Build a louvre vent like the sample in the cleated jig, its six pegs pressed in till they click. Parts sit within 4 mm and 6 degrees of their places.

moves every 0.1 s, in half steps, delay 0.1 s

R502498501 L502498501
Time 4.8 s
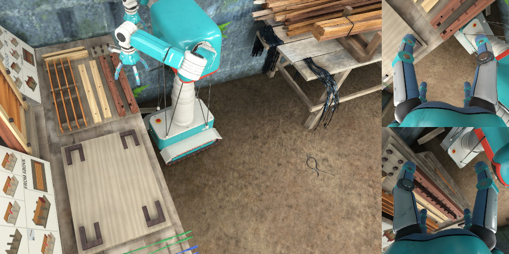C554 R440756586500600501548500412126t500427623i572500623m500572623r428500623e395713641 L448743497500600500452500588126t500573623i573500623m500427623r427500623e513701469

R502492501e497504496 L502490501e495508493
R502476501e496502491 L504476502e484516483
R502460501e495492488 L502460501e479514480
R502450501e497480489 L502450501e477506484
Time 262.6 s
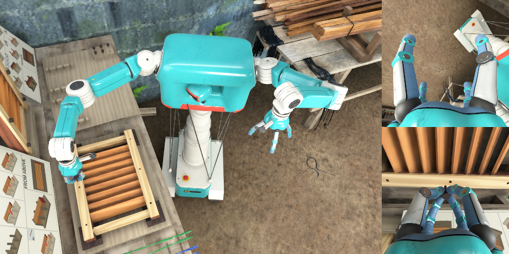C554 R401781384498600497461496408010t500489624i512500623m500513623r488500623e401737459 L587729408500600501400500505126t500573623i573500623m500427623r427500623e645705440

R504516493i486499493m502486492r512499493
R500510503i487499493m502486493r512499494
Ri487499493m502486493r512499494
Ri486499493m502486493r512499494
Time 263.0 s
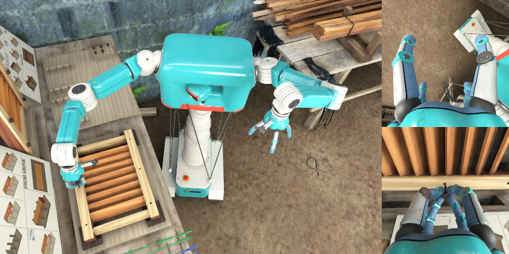C554 R402784382497600496460495409010t500489624i512500623m500513623r488500622e403739456 L587729408500600500400500505126t500573623i573500623m500427623r427500623e645705440

Ri486499493m502486493r512499494
R499496501i486499493m502486493r512499494
Ri486499492m502486492r512499493
Ri486499492m502486492r512499493
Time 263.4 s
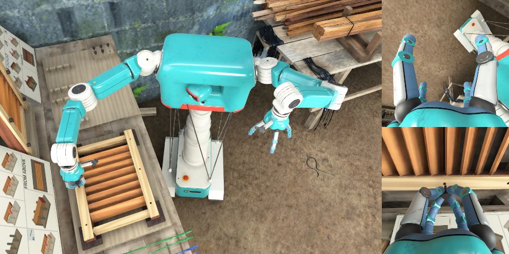C554 R402784382497600496460495409010t500489624i512500623m500513623r488500623e403739456 L587729408500600501400500505126t500573623i573500623m500427623r427500623e645705440

Ri486499492m502486492r512499493
Ri487499493m502486493r512499493
Ri487499493m502486493r512499493
Ri486499493m502486493r512499494
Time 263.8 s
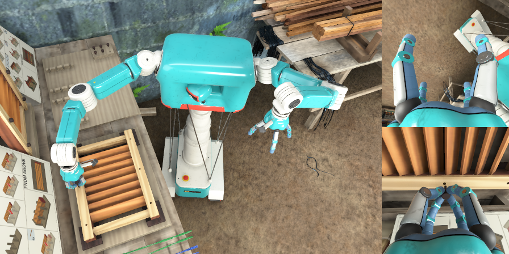C554 R402784381497600496460495409010t500489624i512500623m500513623r488500622e403739456 L587729408500600501400500505126t500573623i573500623m500427623r427500623e645705440

Ri486499493m502486493r512499494
R500496503i486499493m502486493r512499494
R502496504i486499493m502486493r512499494
Rt501511494i486499492m502486493r512499493
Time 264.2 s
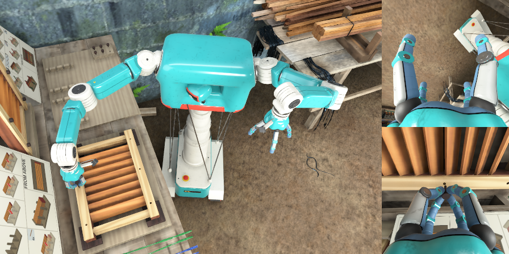C554 R402784382497600496460495409010t500489624i512500623m500513623r488500623e403739456 L587729408500600501400500505126t500573623i573500623m500427623r427500623e645705440

Ri486499492m502486493r512499493
Ri486499493m502486493r512499494
Ri486499493m502486493r512499494
R497498500506502497500i486499493m502486493r512499494
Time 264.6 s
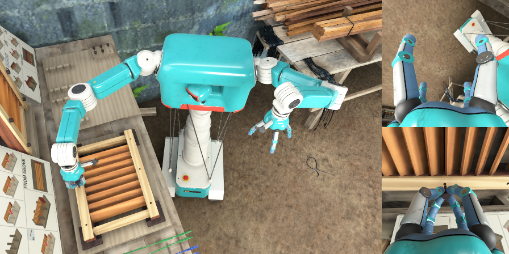C554 R402784382497600496460495409010t500489623i512500623m500513623r488500623e403739456 L587729408500600501400500505126t500573623i573500623m500427623r427500623e645705440

R494498500511502494500i486499492m502486492r512499493
R497500500508502494500i486499492m502486492r512499493
R499502501i486499492m502486492r512499493
R500504503i486499493m502486493r512499494
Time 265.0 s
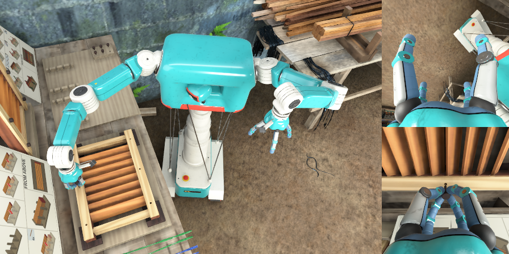C554 R401785382501600501458501409010t500489624i512500623m500513623r488500622e405739453 L587729408500600501400500505126t500573623i573500623m500427623r427500623e645705440

R500506503i486499493m502486493r512499494
R501506501i486499493m502486493r512499494
R501506501i486499492m502486493r512499494
R500506503i486499492m502486493r512499494
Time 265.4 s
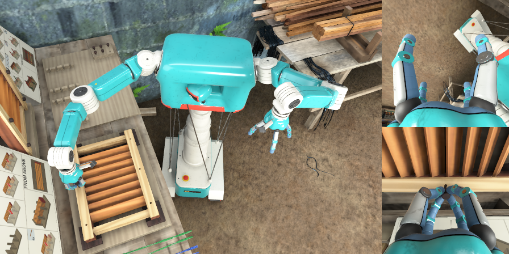C554 R402786382500600501458501409010t500489623i512500623m500513623r488500623e405740453 L587729408500600501400500505126t500573623i573500623m500427623r427500623e645705440

R499506501i486499492m502486493r512499494
R499506501i486499493m502486493r512499494
R500508503i486499493m502486493r512499494
R500508503i486499493m502486493r512499494
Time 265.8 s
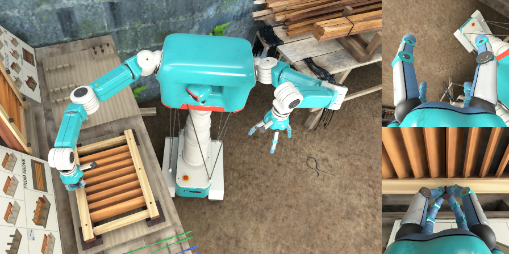C554 R401788382500600501458501409010t500489623i512500623m500513623r488500623e405741453 L587729408500600501400500505126t500573623i573500623m500427623r427500623e645705440

R500506503i486499492m502486493r512499493
R500508503i486499492m502486493r512499493
R500508503i486499493m502486493r512499494
R500508503i486499493m502486493r512499494
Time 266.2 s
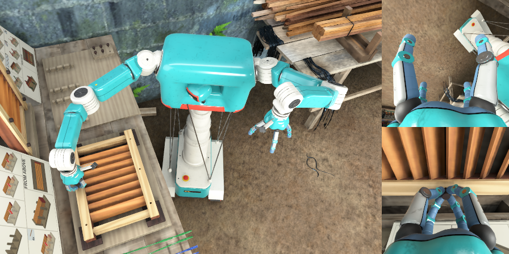C554 R401790382500600501458501409010t500489623i512500623m500513623r488500622e405742454 L587729408500600500400500505126t500573623i573500623m500427623r427500623e645705440

Ri486499493m502486493r512499494
Ri486499493m502486493r512499494
Ri486499493m502486493r512499494
Rt500509495i488499493m502488494r510499494
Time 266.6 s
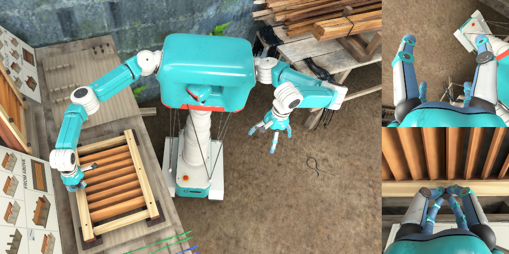C554 R402790382500600501458501409010t500489623i512500623m500513623r488500623e405742454 L587729408500600501400500505126t500573623i573500623m500427623r427500623e645705440

Rt500504498i495500498m501495498r504500498
Rt500499500i501500500m500501500r499500500
Rt500498500i502500500m500502500r498500500
Rt500497500i503500500m500503500r497500500
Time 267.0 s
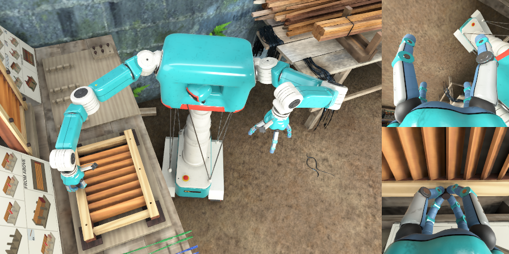C554 R402791382500600501458501409013t500488624i514500624m500514624r487500623e405742454 L587729408500600501400500505126t500573623i573500623m500427623r427500623e645705440

Rt500496500i504500500m500504500r496500500
hold
Rt500497500i502500500m500501500r499500501
Rr499500501
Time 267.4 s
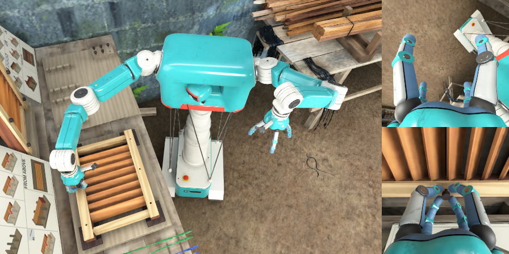C554 R401791382500600501458501409021t500484624i517500624m500518623r484500623e405742454 L587729408500600501400500505126t500573623i573500623m500427623r427500623e645705440

R499486501
R499474501
R500470500
R501476501
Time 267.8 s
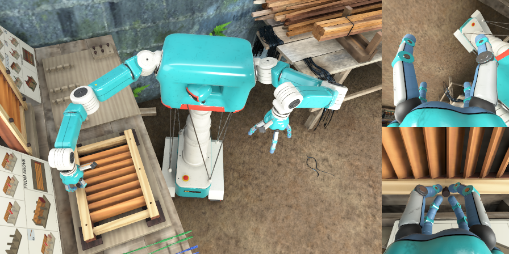C554 R401788382500600501458501409021t500482624i517500623m500517623r483500624e405741454 L587729408500600501400500505126t500573623i573500623m500427623r427500623e645705440

R500484500
R500492500
R501496501
hold
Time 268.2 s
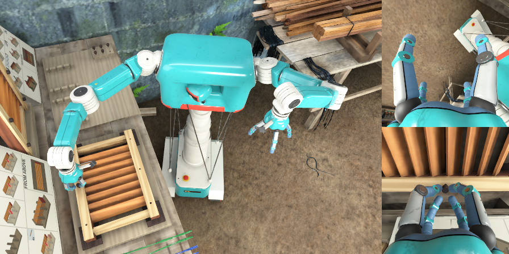C554 R401786382500600501458501409021t500482624i517500623m500517623r483500624e405740453 L587729408500600501400500505126t500573623i573500623m500427623r427500623e645705440

Rt500504500i497500500m500497500r503500500
R500496503t500506500i494500500m500495500r506500500
R499494501t500506500m500494500
Rt500505499i494500499m500494499r506500499
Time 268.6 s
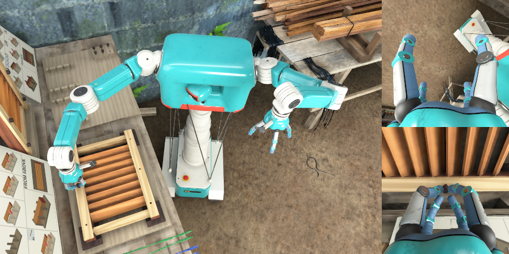C554 R401785382500600501458501409014t500487624i514500624m500514624r486500624e405740453 L587729408500600501400500505126t500573623i573500623m500427623r427500623e645705440

R501494501t500504498i495500498m500495498r506500498
R501496501t500502500i498500500m500498500r502500500
R500498503t500502499i497500498m500497498r503500498
R500504503t500505497i492500496m500492496r508500496e499498499
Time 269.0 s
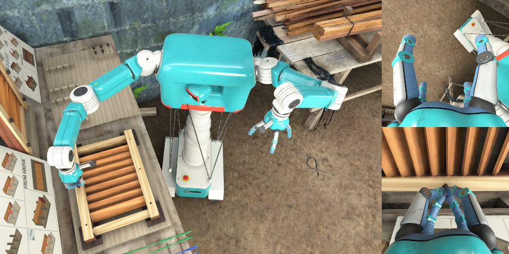C554 R401785382500600501458501409006t500491623i510500623m500510623r491500623e406740453 L587729408500600501400500505126t500573623i573500623m500427623r427500623e645705440

R499508501t500500501i500500501m500500501r500500501e499498501
R500512500t500499501r499500501
R501516501i501500501m500501501
R500518503
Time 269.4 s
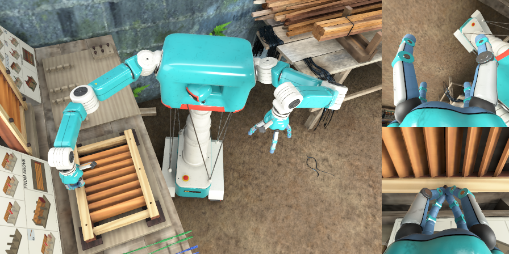C554 R402787381501600501458501409005t500491623i509500623m500510623r491500623e405740453 L587729408500600501400500505126t500573623i573500623m500427623r427500623e645705440

R497524503
R497528503i501500501
R497532503
R497524503i502500502
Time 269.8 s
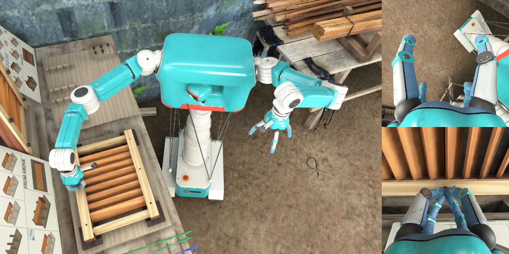C554 R402790381501600500458501409005t500491623i508500622m500509623r491500623e405741453 L587729408500600500400500505126t500573623i573500623m500427623r427500623e645705440

R499518504
R499506504
R497492503
R497488503i503500502
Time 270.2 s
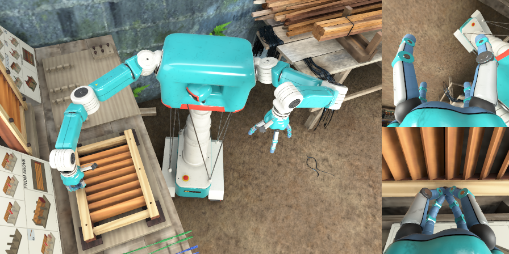C554 R402790381501600501458501409005t500491623i508500623m500509623r491500623e405741453 L587729408500600501400500505126t500573623i573500623m500427623r427500623e645705440

R500488503
Ri500500499
Ri499500499
Rt500498500i501500499m500502500r498500500
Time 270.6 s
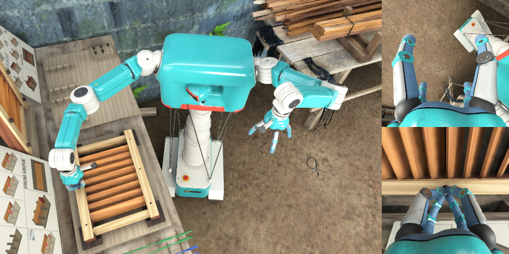C554 R401789382500600501458501409005t500491623i510500623m500509623r491500623e405741453 L587729408500600500400500505126t500573623i573500623m500427623r427500623e645705440

R500480503t500489500i510500500m500510500r489500500
R499460507500498500500t500490500m500510500
R488458537500492500500r492500500
R474470573500486500500
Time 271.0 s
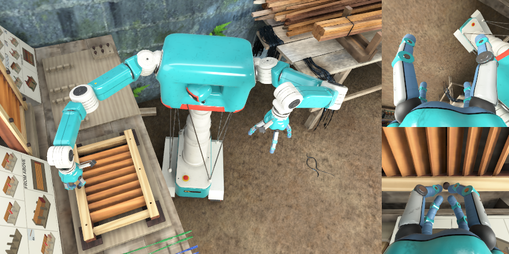C554 R401784383500600501459501409022t500482623i517500623m500517623r483500623e405739454 L587729408500600501400500505126t500573623i573500623m500427623r427500623e645705440

R462484601500482500500
R460492609500480500500e438476603
R461496608501480499500e448464607
R461498608501480499500
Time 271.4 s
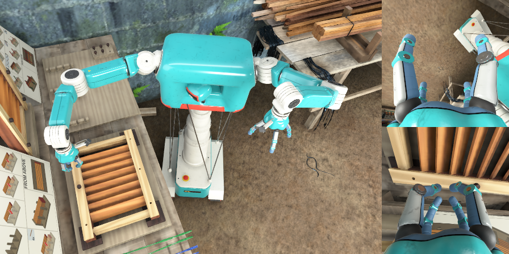C554 R393782404500600501472501404025t500481623i520500623m500519623r481500623e392736472 L587729408500600501400500505126t500573623i573500623m500427623r427500623e645705440

R465498598500482500500
R471496579500486500500
R479496556501490499500
R486498536501492499500
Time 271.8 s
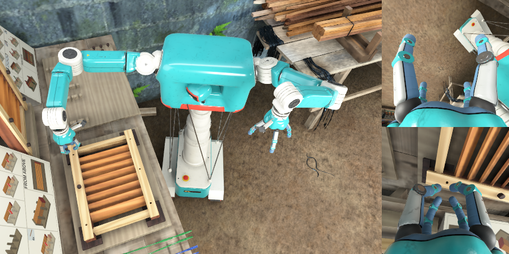C554 R386782423500600501484501401025t500481623i520500623m500519623r481500623e386725493 L587729408500600501400500505126t500573623i573500623m500427623r427500623e645705440

R492498520
hold
R500498503
hold
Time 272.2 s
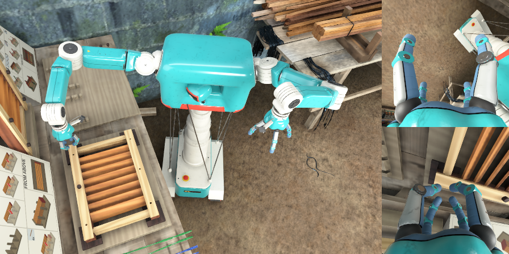C554 R385781426500600502486502401025t500481623i520500623m500519623r481500623e386722498 L587729408500600501400500505126t500573623i573500623m500427623r427500623e645705440

hold
hold
B499500498
B495500490
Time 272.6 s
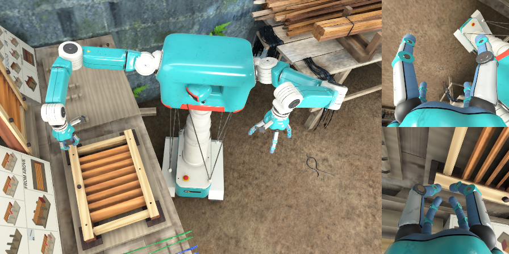C554 R385782426500600502486502401025t500481623i520500623m500519623r481500623e386722498 L587729408500600501400500505126t500573623i573500623m500427623r427500623e645705440

B488501477
B481500466
R498496509 L498496506 B475499458
B470498446
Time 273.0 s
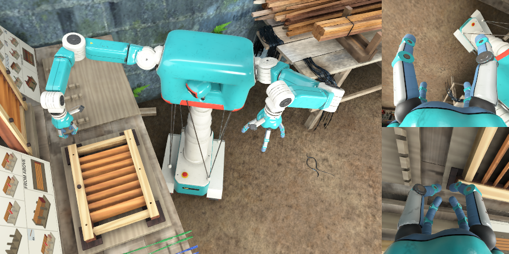C554 R380782445501600502478502402025t500481623i520500623m500519623r481500623e387722513 L580729411500600500401500513126t500573623i573500623m500427623r427500623e641705437

B466497432
L499496502 B463496423
R501496503 L499496502 B461496413
R500496504 B462494407
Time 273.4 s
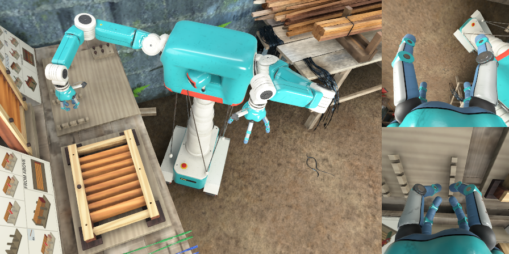C554 R375782484501600502463502407025t500481623i520500623m500519623r481500623e392721548 L567729419500600501404500528126t500573623i573500623m500427623r427500623e632705436

B463494403
B466493404
B470492410
B475490423
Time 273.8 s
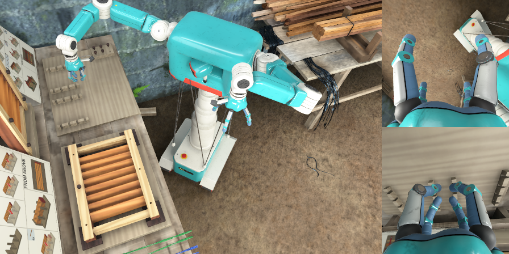C554 R375781530501600501447501415025t500481623i520500623m500519623r481500623e404721590 L551729430500600500411500546126t500573623i573500623m500427623r427500623e618705434

B480489432
B487488446
R499498498
R497500495 L500500498
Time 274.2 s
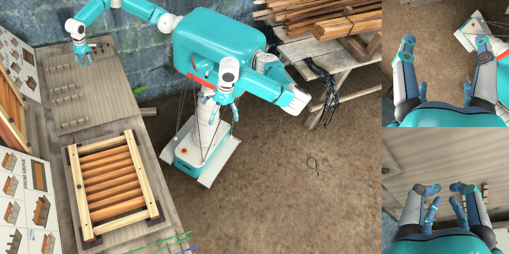C554 R378781556501600501437501423025t500481623i520500623m500519623r481500623e415721614 L541729435500600500417500556126t500573623i573500623m500427623r427500623e607705432

R499498496
R505496497 L506498499
hold
L502496502
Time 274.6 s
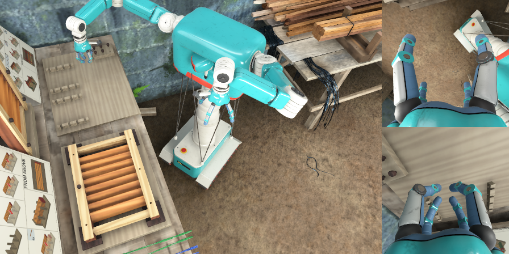C554 R378782559501600501435502424025t500481623i520500623m500519623r481500623e418722619 L538729434500600500419500558126t500573623i573500623m500427623r427500623e603705430

hold
hold
hold
hold
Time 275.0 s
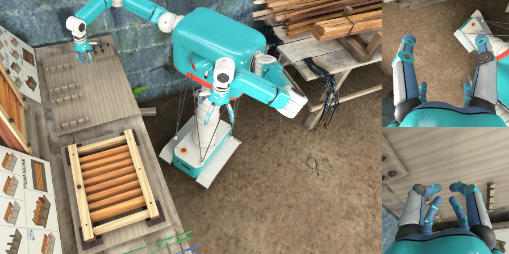C554 R378782559501600501435502424025t500481623i520500623m500519623r481500623e418722618 L538729434500600500419500558126t500573623i573500623m500427623r427500623e604705430

R505500519500496500500 B500500500
R511502540500492500500
R517504568500486502500
R524504587500482502500
